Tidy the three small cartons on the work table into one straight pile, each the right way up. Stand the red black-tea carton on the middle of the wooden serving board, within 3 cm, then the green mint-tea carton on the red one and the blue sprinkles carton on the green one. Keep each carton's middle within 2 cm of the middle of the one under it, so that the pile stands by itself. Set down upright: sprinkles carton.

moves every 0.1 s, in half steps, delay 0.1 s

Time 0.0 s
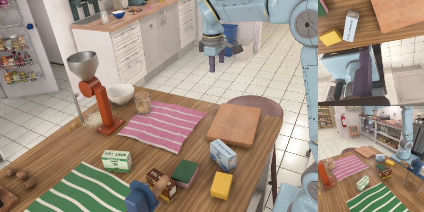C532 R537602456500600500555500584072e582545388

hold
R493506492
R482516478
R468530460499502498500
R456544443496502495500
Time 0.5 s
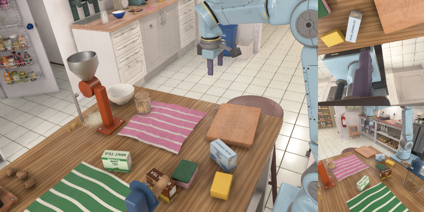C532 R534604453500600500555500584072e582544387

R445554430493504492500
R444556426492506490500
R443556422492506488500
R443556424491506486500
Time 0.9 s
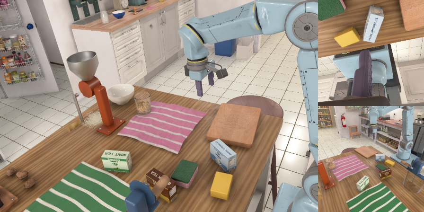C532 R524614439506600495557500582072e578545385

R441558423489506487500
R443558422489508487500
R443556422490508489500
R441556423490506489500
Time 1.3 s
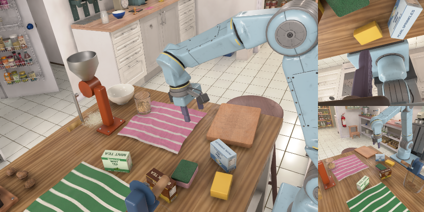C532 R510628420517598487562500578072e568548387

R441556423490506489500
R443556422490508489500
R443556424488506489500
R442558424488506489500
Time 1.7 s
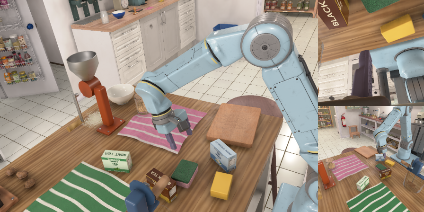C532 R498641403525594478566500575072e555553388

R445552430493506492500
R454544437496504495500
R463536451
R473526469497500499500
